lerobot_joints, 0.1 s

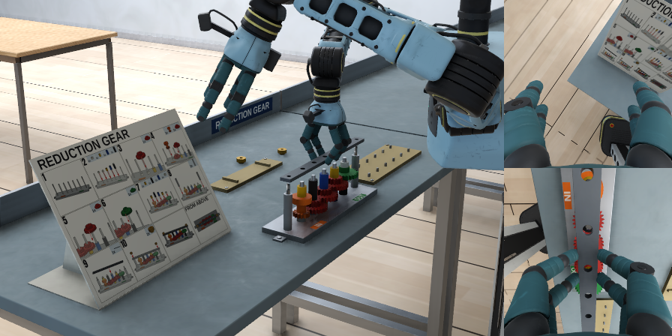R joints 108 38 -106 126 99 -78 110, 350 -88 142, 0 0 -100, 90 -43 0, 20, tips 19 -18 130, 19 18 131, -19 18 131, -19 -18 131. L joints -7 111 33 90 -76 87 -71, 487 466 402, 47 6 -88, 13 -99 0, 112, tips 19 66 131, 19 -66 131, -19 -66 131, -19 66 131. Torso joints 707. Base. Camera 238 1658 733, 15 -93 -34, -99 -16 0
{"right_j1.pos": 108.5, "right_j2.pos": 38.1, "right_j3.pos": -106.1, "right_j4.pos": 126.0, "right_j5.pos": 99.1, "right_j6.pos": -78.0, "right_j7.pos": 110.1, "right_grip.pos": 18, "right_thumb_x.pos": 18.9, "right_thumb_y.pos": -18.3, "right_thumb_z.pos": 130.2, "right_index_x.pos": 18.6, "right_index_y.pos": 18.1, "right_index_z.pos": 130.6, "right_middle_x.pos": -18.6, "right_middle_y.pos": 18.1, "right_middle_z.pos": 130.5, "right_ring_x.pos": -18.6, "right_ring_y.pos": -18.4, "right_ring_z.pos": 130.5, "left_j1.pos": -7.2, "left_j2.pos": 111.5, "left_j3.pos": 33.1, "left_j4.pos": 90.1, "left_j5.pos": -76.1, "left_j6.pos": 86.8, "left_j7.pos": -71.3, "left_grip.pos": 100, "left_thumb_x.pos": 18.6, "left_thumb_y.pos": 66.1, "left_thumb_z.pos": 131.0, "left_index_x.pos": 18.6, "left_index_y.pos": -66.1, "left_index_z.pos": 131.0, "left_middle_x.pos": -18.6, "left_middle_y.pos": -66.1, "left_middle_z.pos": 131.0, "left_ring_x.pos": -18.6, "left_ring_y.pos": 66.1, "left_ring_z.pos": 131.0, "t1.pos": 707.1, "forward.pos": 0.0, "left.pos": 0.0, "turn_left.pos": 0.0}

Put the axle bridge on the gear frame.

{"right_j1.pos": 108.0, "right_j2.pos": 38.0, "right_j3.pos": -106.7, "right_j4.pos": 126.2, "right_j5.pos": 97.8, "right_j6.pos": -77.4, "right_j7.pos": 110.5, "right_grip.pos": 5, "right_thumb_x.pos": 18.8, "right_thumb_y.pos": -5.5, "right_thumb_z.pos": 125.3, "right_index_x.pos": 18.6, "right_index_y.pos": -2.4, "right_index_z.pos": 121.5, "right_middle_x.pos": -18.6, "right_middle_y.pos": -1.3, "right_middle_z.pos": 121.5, "right_ring_x.pos": -18.6, "right_ring_y.pos": 1.3, "right_ring_z.pos": 122.3, "left_j1.pos": -7.2, "left_j2.pos": 111.5, "left_j3.pos": 33.1, "left_j4.pos": 90.1, "left_j5.pos": -76.1, "left_j6.pos": 86.8, "left_j7.pos": -71.3, "left_grip.pos": 100, "left_thumb_x.pos": 18.6, "left_thumb_y.pos": 66.1, "left_thumb_z.pos": 131.0, "left_index_x.pos": 18.6, "left_index_y.pos": -66.1, "left_index_z.pos": 131.0, "left_middle_x.pos": -18.6, "left_middle_y.pos": -66.1, "left_middle_z.pos": 131.0, "left_ring_x.pos": -18.6, "left_ring_y.pos": 66.1, "left_ring_z.pos": 131.0, "t1.pos": 707.1, "forward.pos": -0.2, "left.pos": 0.2, "turn_left.pos": 0.0}
